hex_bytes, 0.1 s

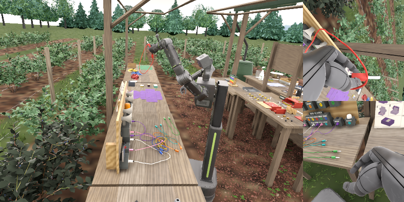R 424 718 2216, 17 66 -73, -98 18 -7, 11, tips 12 22 105, 13 56 105, 5 37 62, -8 33 56, -17 33 50. L -5 149 1687, -29 -14 95, 64 -76 9, 1, tips 9 -30 104, 15 -49 106, 5 -38 53, -8 -35 47, -18 -35 43. Base. Camera 1739, 2 35 94, 100 -5 0

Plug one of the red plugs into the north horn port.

800800800800800800DB58008008008008008008008008008008008008008008007CF7557197FF8477E3FFF800800800800800800800800800800800800800800800800800800
